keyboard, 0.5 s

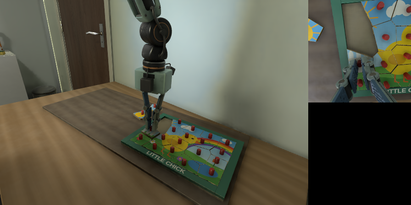R 3 286 468, 0 100 0, 90 0 -44, 11. Base. Camera 1061, 2 41 91, 100 -4 0

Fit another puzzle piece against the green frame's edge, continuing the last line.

> a1 f6 z17
